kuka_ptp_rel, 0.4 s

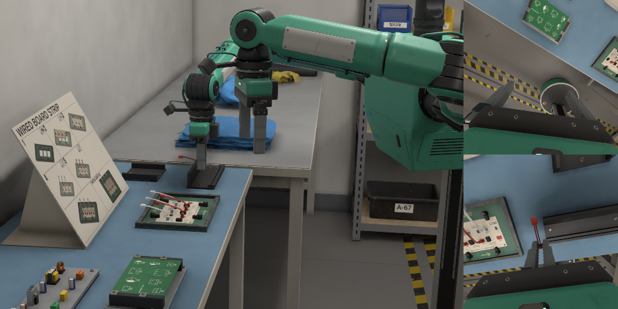R joints 98 41 -106 103 94 -78 80, 581 -189 75, -1 0 -100, -33 -94 0, 10. L joints 124 58 -110 94 -72 98 -146, 582 387 290, 0 0 -100, 0 -100 0, 110. Torso joints 562. Base. Camera 907 1763 653, -20 -94 -27, -98 20 1

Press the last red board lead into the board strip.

R: PTP_REL {A1 -1.64, A2 -12.82, A3 0.93, A4 -11.22, A5 1.67, A6 0.44, A7 1.09}
R: GRIP(0.0)
L: PTP_REL {A1 -0.07, A2 0.07, A3 -0.04, A4 0.16, A5 -0.07, A6 -0.12, A7 0.07}
SET_torso({t1 1.4})
